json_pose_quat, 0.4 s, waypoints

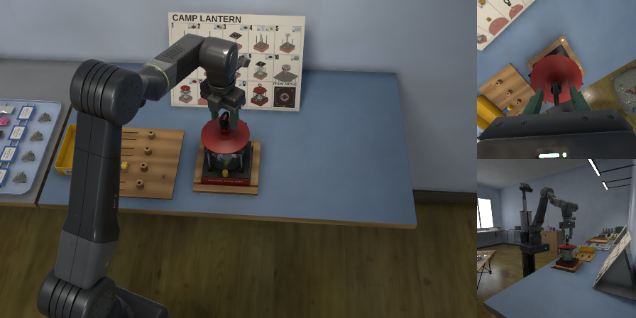R 646 -65 1000, 0 0 -100, -19 -98 0, 52. Camera -192 -496 2067, 55 26 -80, 39 -92 -3
{"arm": {"position": [0.646, -0.065, 1.000], "rotation": [0.000, -0.995, 0.096, 0.002], "gripper": 0.052}}

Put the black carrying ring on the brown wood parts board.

{"arm": {"rotation": [0.001, -0.973, 0.231, -0.001]}}
